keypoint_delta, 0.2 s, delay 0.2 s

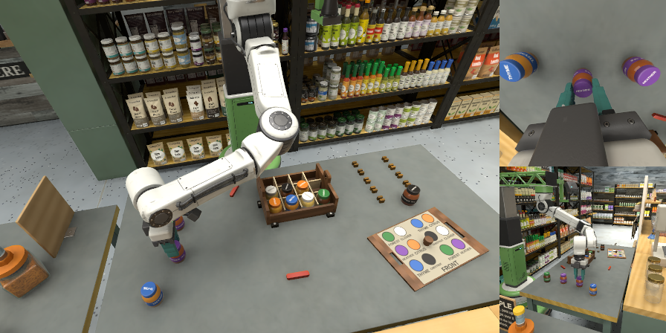R -253 628 405, 0 100 0, -17 0 99, 36. Base. Camera 689, -4 66 75, 100 7 0

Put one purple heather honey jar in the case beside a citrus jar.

R501488500494500536506500466
